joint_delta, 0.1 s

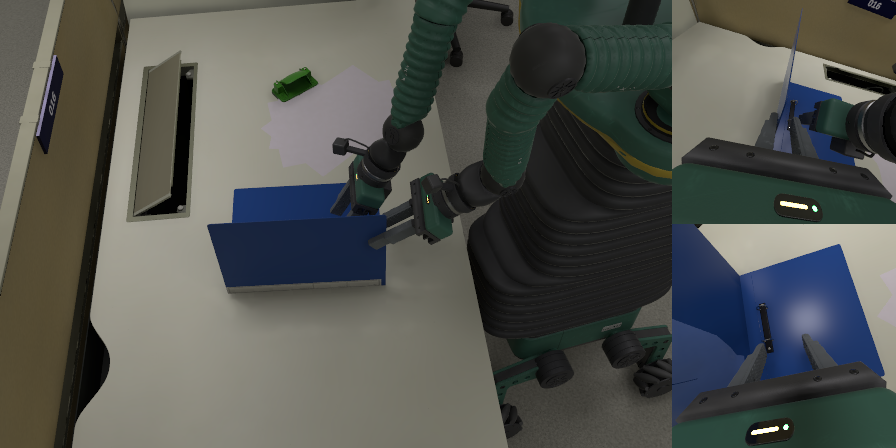R joints -27 68 3 89 -96 18 133, 582 14 82, 47 -5 -88, -22 -97 -7, 62. L joints 11 61 15 129 -7 -58 -15, 536 119 162, 76 -21 -61, -23 -97 5, 23. Torso joints 755. Camera 778 928 1311, -12 -59 -80, -96 26 -5

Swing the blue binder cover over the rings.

R536428505623332505648500 L402506493500611464418500
